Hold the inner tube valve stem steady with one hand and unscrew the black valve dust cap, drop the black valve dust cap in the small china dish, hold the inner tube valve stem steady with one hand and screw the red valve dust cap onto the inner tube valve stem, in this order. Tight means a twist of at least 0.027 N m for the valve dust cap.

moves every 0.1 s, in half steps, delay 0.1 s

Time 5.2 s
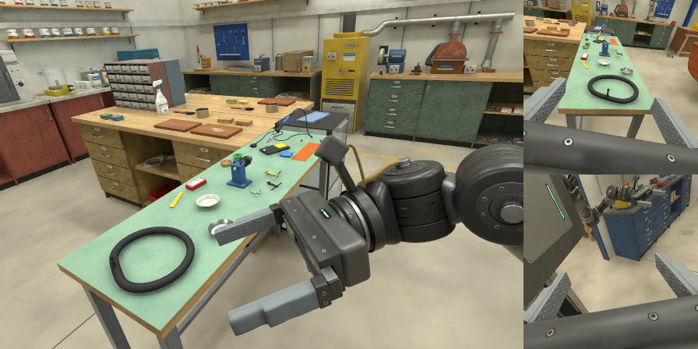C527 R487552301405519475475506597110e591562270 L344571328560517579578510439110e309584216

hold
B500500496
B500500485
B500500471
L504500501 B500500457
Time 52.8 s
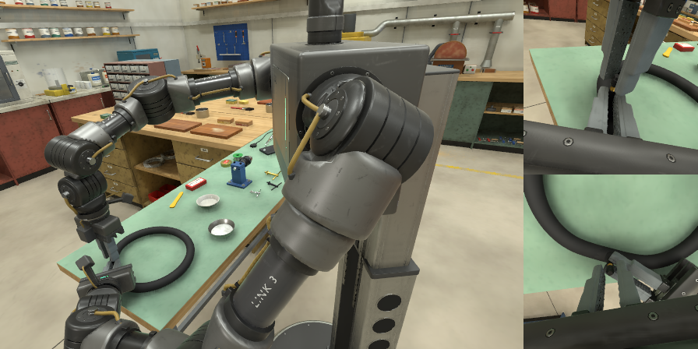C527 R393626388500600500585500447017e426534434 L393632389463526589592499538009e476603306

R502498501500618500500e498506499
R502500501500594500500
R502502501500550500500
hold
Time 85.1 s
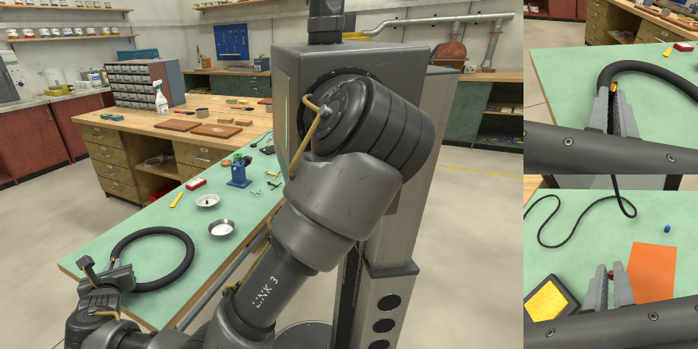C527 R546625600508565576599500490009e583536524 L393632389463526589592500538009e476603306

R428472414471492497500e458426534
R414472425471488497500
R403472436473486497500
R396474442473484497500
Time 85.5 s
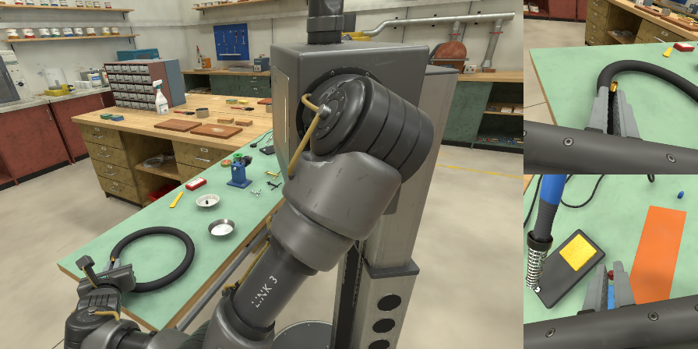C527 R531618584504578563600497497009e576519530 L393632389463526589592499538009e476603306

R392478447475482498500e423474544
R392480448477482497500e426484538
R392482447479478498500e426496536
R394486443482476497500e428502533
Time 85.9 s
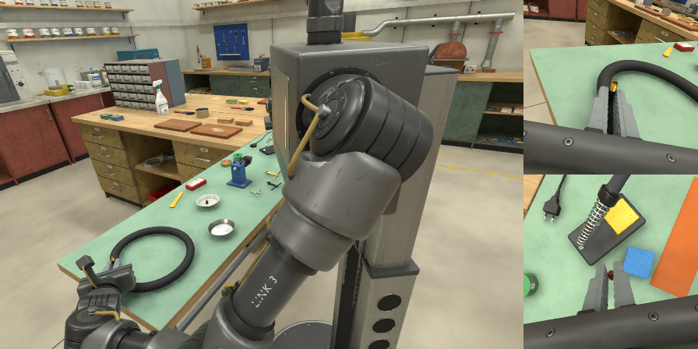C527 R507613572497588548599496513009e558513540 L393632389463526589592499538009e476603306

R393488440486474498500
R395490439487472499500
R396492437489470500500
R395494435491468501500
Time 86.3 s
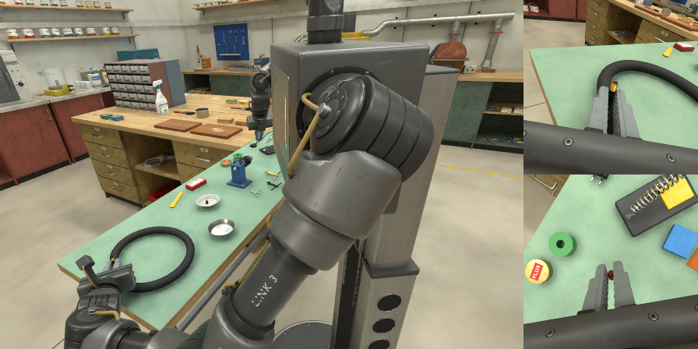C527 R488611561490592539596497529009e547514545 L393632389463526589592499538009e476603306

R398496434496468500500e425530519
R400498433497468501500
R400500433499466502500
R400502428499464502500
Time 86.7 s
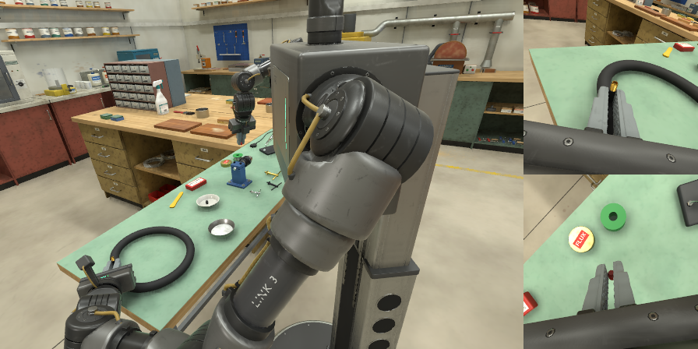C527 R464611546481593532585499553009e526521550 L393632389463526589592499538009e476603306

R403504425500464504500
R407504422500466506500
R411506417501466507500
R412506414501464509500
